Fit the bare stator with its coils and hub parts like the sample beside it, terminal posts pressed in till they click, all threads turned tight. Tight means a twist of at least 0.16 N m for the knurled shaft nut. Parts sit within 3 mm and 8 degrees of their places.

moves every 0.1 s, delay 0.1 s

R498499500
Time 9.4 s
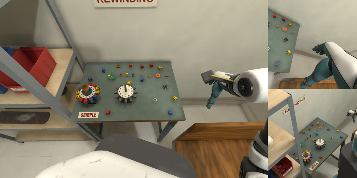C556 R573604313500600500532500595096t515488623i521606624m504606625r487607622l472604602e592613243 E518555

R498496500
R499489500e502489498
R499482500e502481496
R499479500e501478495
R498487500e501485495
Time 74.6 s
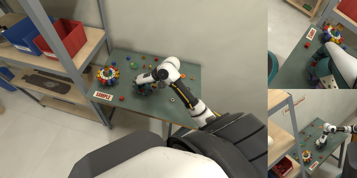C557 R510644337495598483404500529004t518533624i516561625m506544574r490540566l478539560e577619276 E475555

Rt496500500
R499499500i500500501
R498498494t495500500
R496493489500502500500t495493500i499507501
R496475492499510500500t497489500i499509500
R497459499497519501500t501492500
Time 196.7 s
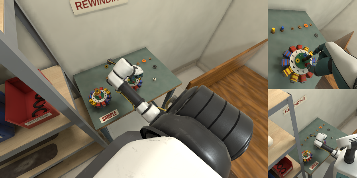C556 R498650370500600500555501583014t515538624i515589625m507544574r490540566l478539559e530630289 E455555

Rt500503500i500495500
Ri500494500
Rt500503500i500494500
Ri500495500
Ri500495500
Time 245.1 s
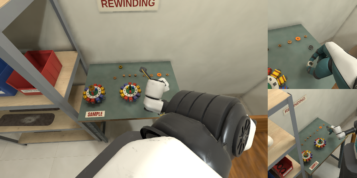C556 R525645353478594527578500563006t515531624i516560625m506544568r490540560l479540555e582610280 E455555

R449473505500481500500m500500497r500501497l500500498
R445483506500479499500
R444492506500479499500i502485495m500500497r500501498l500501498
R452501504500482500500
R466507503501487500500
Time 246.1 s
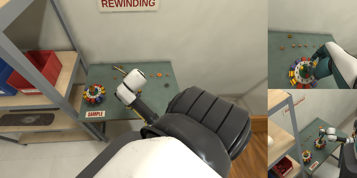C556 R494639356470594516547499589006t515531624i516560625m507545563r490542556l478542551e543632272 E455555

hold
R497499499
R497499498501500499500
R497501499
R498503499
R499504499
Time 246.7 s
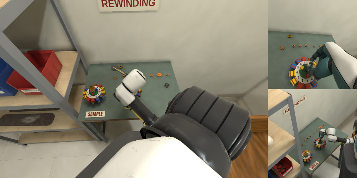C556 R494639355471594517546498589006t515531624i516560625m507545563r490542556l478542551e542632270 E455555

R499504499
R499503500
R499503500
hold
hold
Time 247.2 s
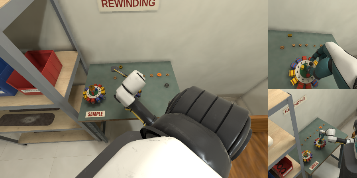C556 R494642356471594517547498589006t515531624i516560625m507545563r490542556l478542551e542632269 E455555

hold
R499504499501500499500
R498509499
R498511499501500499500
R499510500
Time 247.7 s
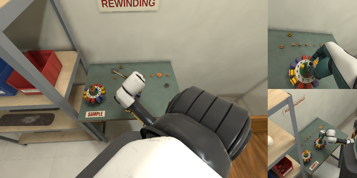C556 R494645355471594518546497588006t515531624i516560625m507545563r490542556l478542551e542632266 E455555

R499509500
R499510500
R499510499
R499509499
R499505499
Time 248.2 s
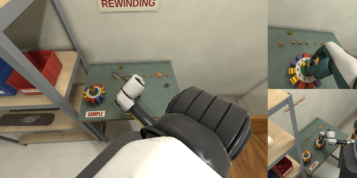C556 R494651356472594518547497588006t515531624i516560625m507545563r490542556l478542551e543632264 E455555

hold
hold
R499499500t501508498i501492498
Rt500499500i500499500
Rt500498500i500502500
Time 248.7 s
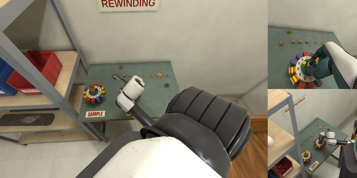C556 R494652356472594518547497588007t515531624i515561626m507545563r490542556l478542551e543632264 E455555

R499497499t500496500i500504500
R499491499t500492500i500510500m500500502r500499502l500499501
R503485499499500498500t500498500i499503500m500501503r500498503l500500503
R522488499495501490500t500489500i500512500m500499506r500499506l501498505
R542494499491502483500t500492500m500498508l501497504
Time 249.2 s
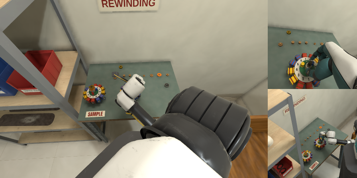C556 R498648355477596516547497588018t515524624i515569626m507545566r490540559l478541554e545632268 E455555

R554500502489503480500i500508500r500500503l501498504
R556502506490505482500m500500505r500500502l501499503
R555504511491508485500r500500502l500500503
R551505515493509489500r500500502
R546507518495511493500r500500502
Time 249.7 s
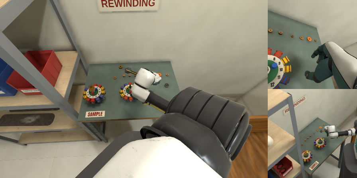C556 R528650358506600499555497583029t515517624i515577626m507544574r490540564l478539559e574614289 E455555

R541508519497512497500
R539511522499514500500r500500501
R541515526501517502500
R537518528503518504500
R530520528504518504500
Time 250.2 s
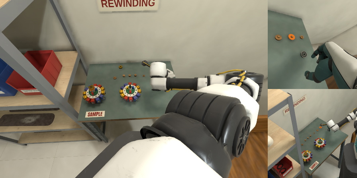C556 R550658371504600497576499565029t515516624i515577626m507544574r490540566l478539559e589581309 E455555

R525522525503518503500
R518525518502515502500
R511526512502510501500
R504518506
R499507502501501500500
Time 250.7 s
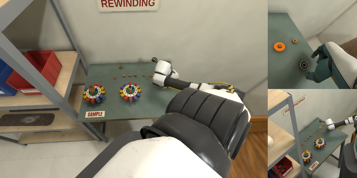C556 R559671380500600500589500547029t515516624i515577626m507544574r490540566l478539559e581601302 E455555

hold
R498498499500500500500
hold
hold
R501507500
R502515500
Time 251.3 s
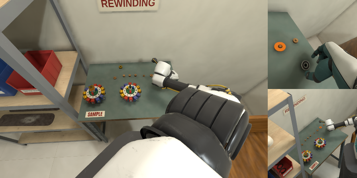C556 R559672380500600500588500547029t515516624i515577626m507544574r490540566l478539559e579603301 E455555

R501518500
R499514501t500501500i500499500
R499509500t501506500i501493499
R499504499t500504500i500495500
R500501499t500504500i500495500
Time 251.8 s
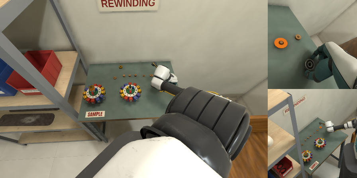C556 R560679380500600500588500547023t515520624i516572625m507544574r490540566l478539559e575609299 E455555

R499500500t500504500i500496500
R499500500i500495500
Rt500504500i500495500
Rt500502500i500497500
Rt500510498i501490497m500500498r500500498l501500499
Rt501518495i502482494m500500497r500500497l501500497
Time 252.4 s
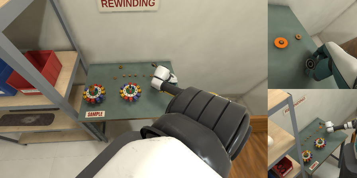C556 R560679380500600500588500547019t515523624i515569626m507544574r490540566l478539559e574609299 E455555

R499498499t502521494i503480493m500500497
R499495499t502522494i503480494m500500497r500500497
R498489500m500500497r500500497l501501498
R493471501500498500500m500500497l501501498
R487453502500495500500m500500497r500500497l501501498
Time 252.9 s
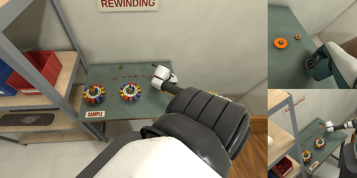C556 R559677380500600500588500547017t515524624i516567625m507544569r490540561l479540556e577605300 E455555

R477447502500491499500m500500497l500500498
R468449501500488499500m500500497r500501497l500500498
R460455499499485500500
R455460497499482500500m500500497r500501498l500501498
R451467494500480500500
